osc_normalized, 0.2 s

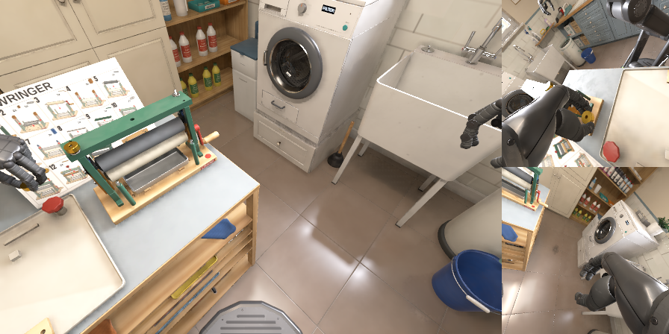R 335 -396 1163, 0 0 -100, 94 34 0, 33, tips 15 23 125, 24 70 126, 6 71 126, -10 40 66, -21 39 60. L 358 493 1032, 1 0 -100, -5 100 0, 19, tips 15 -30 124, 24 -63 126, 7 -64 126, -10 -43 56, -22 -42 51. Base. Head 0 50. Camera 70 1 1438, 64 0 -77, 0 -100 0

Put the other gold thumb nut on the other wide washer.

[0.000, 0.000, 0.000, 0.000, 0.000, 0.000, 0.31, 0.000, 0.000, 0.000, 0.000, 0.000, 0.000, 0.000, 0.000, 0.000, 0.000, 0.000, 0.000, 0.000, 0.000, 0.000, 0.094, -0.130, 0.244, 0.002, -0.007, 0.140, 0.93, 0.000, 0.000, 0.000, 0.000, 0.000, 0.000, 0.000, 0.000, 0.000, 0.000, 0.000, 0.000, 0.000, 0.000, 0.000, 0.000, 0.000, 0.000, 0.000, 0.000]
